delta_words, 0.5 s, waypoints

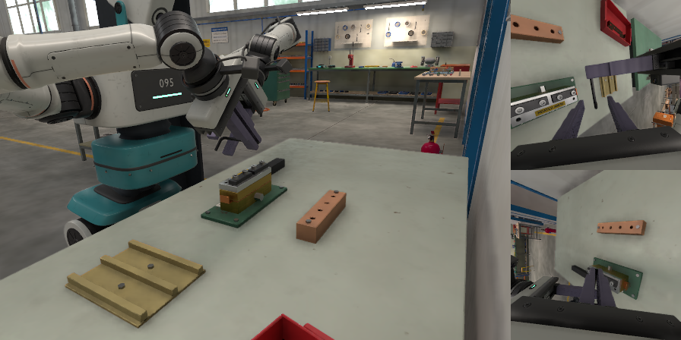R -10 162 648, 37 71 60, -39 70 -60, 5. L -75 171 683, -37 71 -60, -37 -70 -60, 56. Base. Camera 1137, -1 33 95, 100 3 0

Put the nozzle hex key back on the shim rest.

R left 2 down 1 near 2 tipnear 1 ccw 1 close 5 L right 23 up 26 away 43 cw 4 tipright 5 B500500500
